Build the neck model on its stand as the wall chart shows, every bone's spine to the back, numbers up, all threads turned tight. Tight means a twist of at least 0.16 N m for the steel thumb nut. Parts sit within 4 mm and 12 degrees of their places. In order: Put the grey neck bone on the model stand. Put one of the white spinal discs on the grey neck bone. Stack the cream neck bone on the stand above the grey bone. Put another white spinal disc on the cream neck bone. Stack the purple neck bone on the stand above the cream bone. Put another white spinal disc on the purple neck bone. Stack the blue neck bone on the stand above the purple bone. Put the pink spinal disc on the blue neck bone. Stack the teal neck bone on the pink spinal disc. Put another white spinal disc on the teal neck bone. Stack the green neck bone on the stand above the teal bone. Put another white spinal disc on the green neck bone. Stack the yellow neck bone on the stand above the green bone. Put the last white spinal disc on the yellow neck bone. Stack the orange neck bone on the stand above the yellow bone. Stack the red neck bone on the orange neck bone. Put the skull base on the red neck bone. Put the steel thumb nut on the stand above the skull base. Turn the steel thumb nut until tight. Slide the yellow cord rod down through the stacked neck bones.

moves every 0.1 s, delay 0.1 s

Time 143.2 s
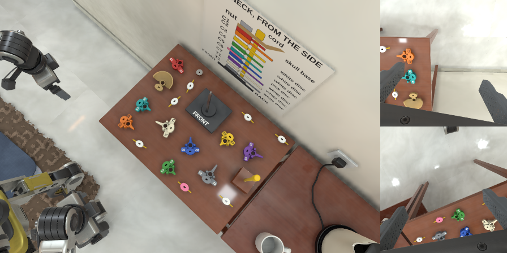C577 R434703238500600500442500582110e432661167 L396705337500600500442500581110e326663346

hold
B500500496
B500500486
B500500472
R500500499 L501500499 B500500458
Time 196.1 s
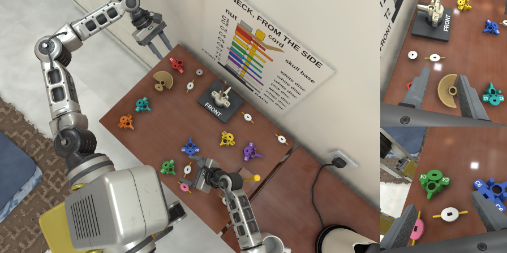C577 R497764276435570528540500592080e548715190 L478735378550573453432500427040e394698359

hold
R500500500500500500500
hold
R500502500
R500512501
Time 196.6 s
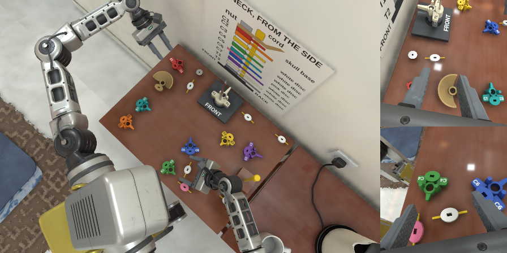C577 R497765276435569530542500591080e547715189 L478735378550573453432500427040e394698359

R499522501
R499525500
R500522500
R500515500
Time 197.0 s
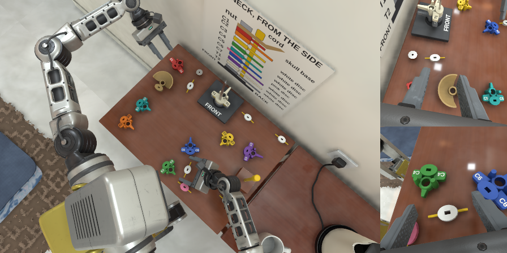C577 R496773276435569530542500591080e547719190 L478735378550573453432500427040e394698359

R500509500e500501502
R500505500
hold
hold
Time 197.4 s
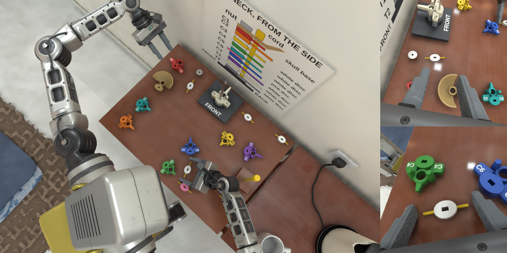C577 R496777276435569530542500591080e546721191 L478735378550573453432500427040e394698359

R500500500500500500471
hold
hold
hold
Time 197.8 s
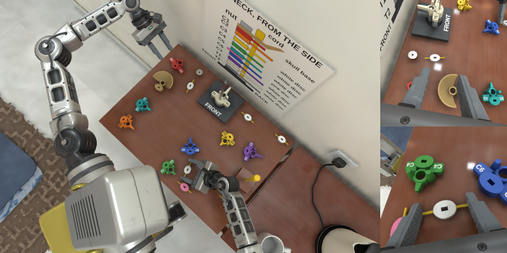C577 R496777276435569530542500591064e546721191 L478735378550573453432500427040e394698359

R500498500
R500490500
R500482500
R501478502500503500500
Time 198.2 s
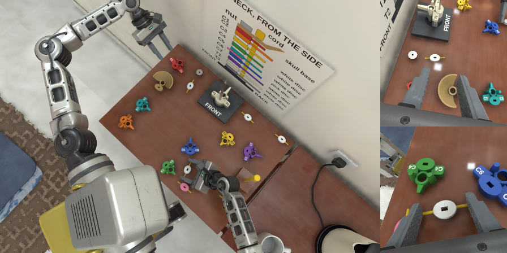C577 R496773276435570530542500591064e547719190 L478735378550573453432500427040e394698359

R502476504500507501500
R504476508500512501500
R505478513501516501500
R506479517501518501500
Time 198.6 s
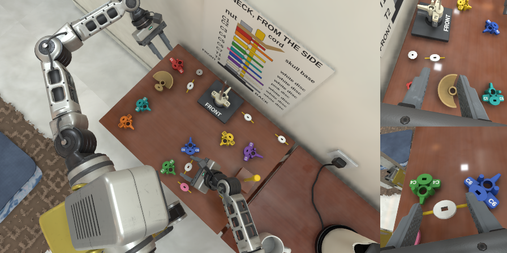C577 R498764278439569539554500584064e547715188 L478735377550573453432500427040e394698359

R508479519501518501500
R508479520501518500500
R508480521500518500500e503477507
R509481522500519501500e502475510 Le501498500
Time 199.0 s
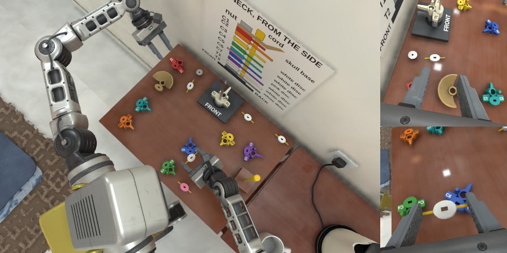C577 R501755287452568555575500566064e548708188 L478735377550573453432500427040e394698359

R510481522501519501500
R509481522501519500500
R509481522501519500500
R510480523501519501500
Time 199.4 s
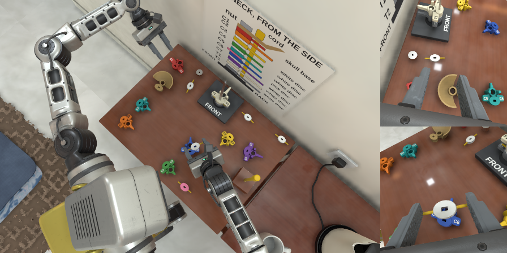C577 R505747297469567567590499543064e549698193 L478735377550573453432500427040e394698359

R510481522501519501500
R510480523500519500500
R510480523500519500500
R511480524501519501500
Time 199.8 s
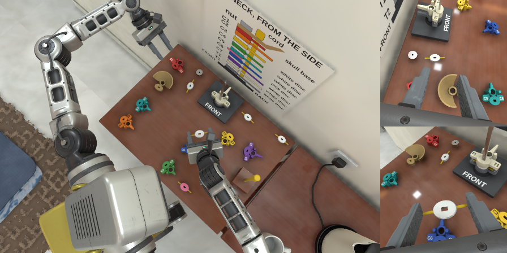C577 R509738307488567574599500516064e548693201 L478735377550573453432500427040e394698359

R512479524501519500500
R512478525500518500500e491485529
R512477525500518500500e489483529
R514477526500519500500e487484530
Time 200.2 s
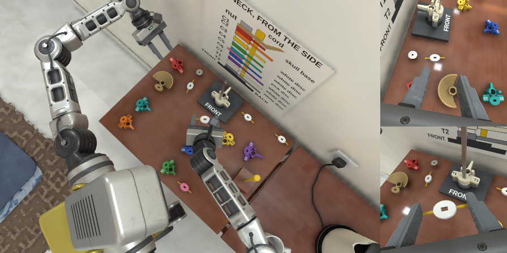C577 R515727319512566574599500484064e544687216 L478735378550573453432500427040e394698359

R515477526500519500500e485484530
R517475528499518500500
R518474529499518500500
R519476528499517500500
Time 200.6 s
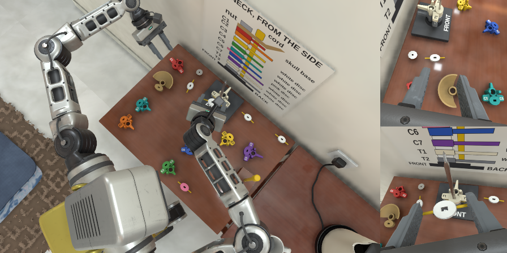C577 R521718330529567568592500461064e538682226 L478735377550573453432500427040e394698359

R518478527499516501500
R516482524499513501500
R514487520499511500500
R511494514499508500500
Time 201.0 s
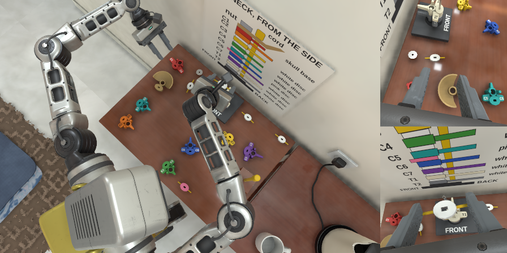C577 R529709342544569558580500439064e526677241 L478735378550573453432500427040e393698359

R507499509499505500500
hold
R501501501500501500500
hold
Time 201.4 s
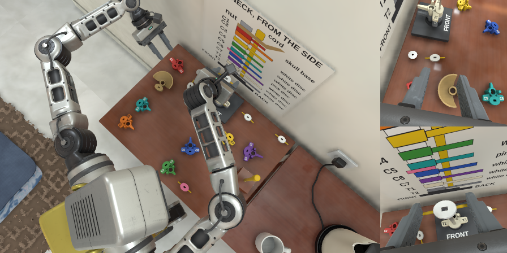C577 R531709344546570555577500436064e523677244 L478735378550573453432500427040e394698359

hold
R500507500
R500513500
R500516500
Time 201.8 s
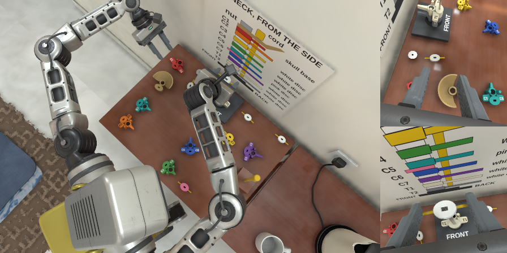C577 R531711344546570555576500435064e524679244 L478735378550573453432500427040e394698359

R500517500
R500520500
R500523500
R499530500
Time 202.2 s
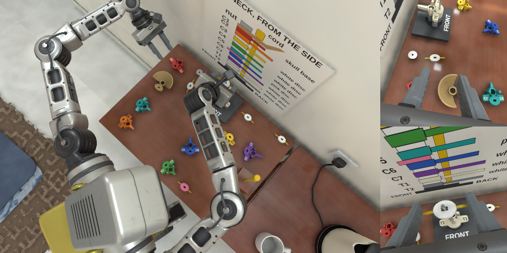C577 R531719344547569555576500435064e525681245 L478735378550573453432500427040e394698359

R499538499
R499546500
R499550500
R499548500
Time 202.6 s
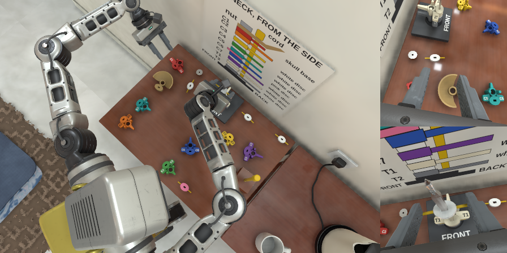C577 R531739344547569555576500435064e526692246 L478735377550573453432500427040e394698359

R499544500
R499537499e498517504
R499529499e498511502
R499520500
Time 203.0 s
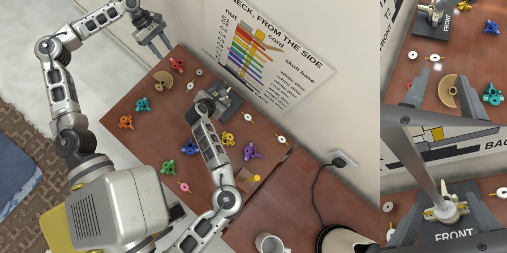C577 R531756344547569555576500435064e526700247 L478735378550573453432500427040e393698359

R499514500500500501516
R499507499
hold
hold
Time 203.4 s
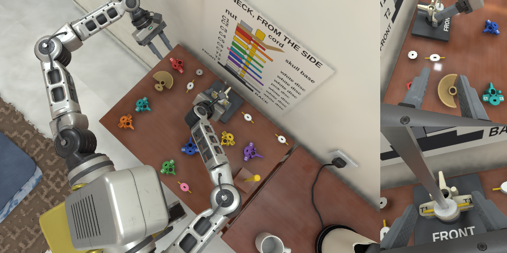C577 R531760344546569555577500436080e526702247 L478735378550573453432500427040e393698359

hold
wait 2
R495491494
R490483487
R488478482500503500500
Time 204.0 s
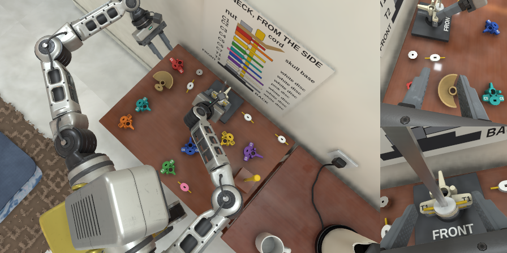C577 R529757342546569555576501435080e526701247 L478735378550573453432500427040e394698359

R490480479499506500514
R498486476499511500500
R509494473500516500500
R515500472500518500500
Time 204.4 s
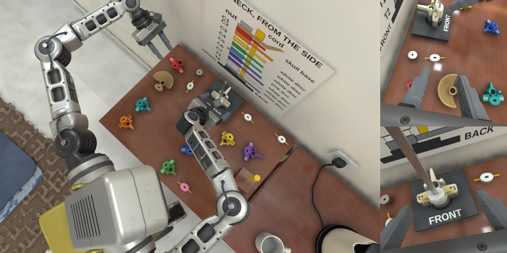C577 R528750331554569547565501424094e530694242 L478735378550573453432500427040e394698359

R517503472499518500500
R518505473499518500500
R519506475499518500500
R520506476500518500500
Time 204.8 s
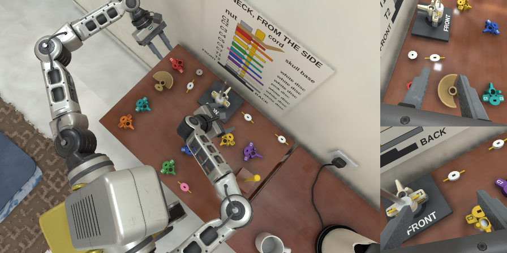C577 R536751319565570531543500410094e532695240 L478735377550573453432500427040e394698359

R519506478500518500500
R519507479499518500500e501503499
R520507480499518500500e501501498
R520507480500517501500
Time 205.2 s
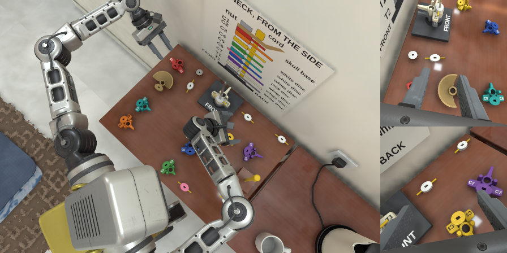C577 R545754310571570512517500401094e533697239 L478735378550573453432500427040e393698359

R520507480500517500500
R520507479500518500500
R520507479500518500500
R519508479500517500500
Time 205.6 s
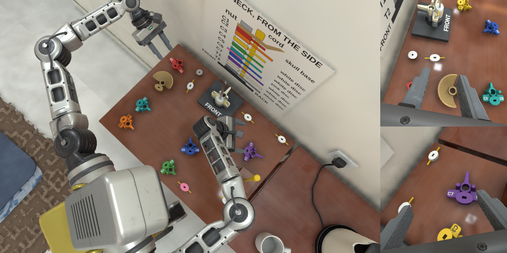C577 R552757302571570495493500400094e534699238 L478735378550573453432500427040e394698359

R517510480500516499500
R514511483499515499500
R511511487499512500500
R506512492500509500500
